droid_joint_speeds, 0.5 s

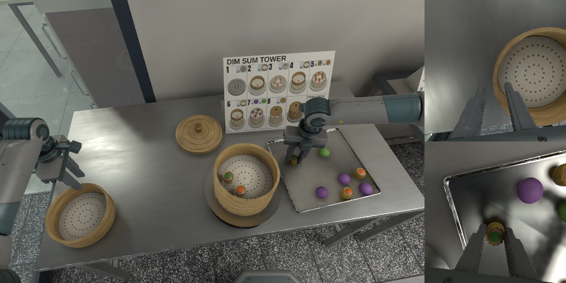R joints 100 20 -108 100 -83 74 -94, 580 -42 26, 0 0 -100, -14 -99 0, 32. L joints 85 87 -78 87 89 -97 -81, 464 700 96, 0 0 -100, -99 -16 0, 34. Torso joints 580. Base. Camera 122 256 802, 57 1 -82, 0 -100 -1

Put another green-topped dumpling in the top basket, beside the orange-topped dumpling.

[0.08, 0.01, 0.06, 0.01, 0.09, 0.07, -0.03, 0.78, 0.00, 0.00, 0.00, 0.00, 0.00, 0.00, 0.00, 0.73, 0.000, 0.000, 0.000, 0.000]
